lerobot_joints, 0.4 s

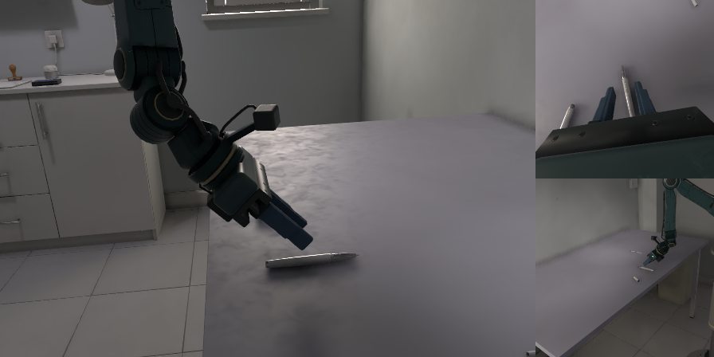R joints 13 52 136 30 -43 46, 389 -205 50, 49 -49 -72, -72 -70 -2, 34. Camera -33 -518 311, 72 61 -34, 63 -77 -5
{"j1.pos": 13.4, "j2.pos": 51.9, "j3.pos": 135.7, "j4.pos": 29.8, "j5.pos": -43.0, "j6.pos": 46.5, "grip.pos": 31}

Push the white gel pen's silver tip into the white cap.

{"j1.pos": 13.6, "j2.pos": 54.0, "j3.pos": 134.9, "j4.pos": 31.0, "j5.pos": -45.0, "j6.pos": 46.5, "grip.pos": 31}
